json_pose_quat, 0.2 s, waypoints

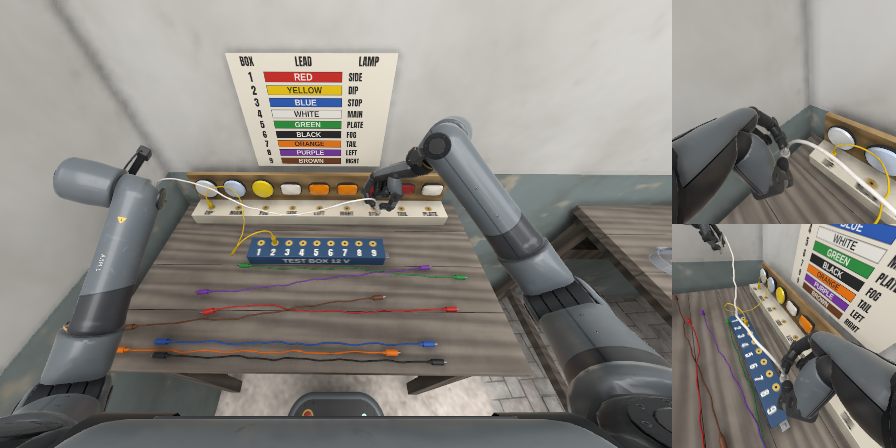R 538 -106 226, -39 19 -90, 75 64 -19, 0, tips 14 37 107, 25 59 110, 6 45 64, -14 43 56. L 569 467 233, 42 -15 -89, -43 -90 -5, 1, tips 16 -34 107, 25 -58 109, 6 -45 63, -14 -43 57. Base. Head 0 49. Camera 129 0 631, 66 0 -75, 0 -100 0
{"right": {"position": [0.538, -0.106, 0.226], "rotation": [0.223, -0.426, -0.877, 0.001], "gripper": 0.000, "thumb": [0.014, 0.037, 0.107], "index": [0.025, 0.059, 0.110], "middle": [0.006, 0.045, 0.064], "ring": [-0.014, 0.043, 0.056]}, "left": {"position": [0.569, 0.467, 0.233], "rotation": [0.024, 0.948, -0.219, 0.229], "gripper": 0.001, "thumb": [0.016, -0.034, 0.107], "index": [0.025, -0.058, 0.109], "middle": [0.006, -0.045, 0.063], "ring": [-0.014, -0.043, 0.057]}, "base": [0.000, 0.000, 0.000], "head": [0.000, 0.849]}

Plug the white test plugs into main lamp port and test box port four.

{"right": {"position": [0.576, -0.095, 0.236], "rotation": [0.303, -0.368, -0.878, -0.041], "thumb": [0.021, 0.056, 0.095], "index": [0.024, 0.039, 0.094], "middle": [0.006, 0.045, 0.063], "ring": [-0.014, 0.044, 0.056]}, "left": {"position": [0.613, 0.473, 0.243], "rotation": [0.074, 0.937, -0.160, 0.303], "gripper": 0.000, "thumb": [0.021, -0.055, 0.096], "index": [0.024, -0.037, 0.093], "ring": [-0.013, -0.042, 0.056]}, "head": [0.002, 0.850]}
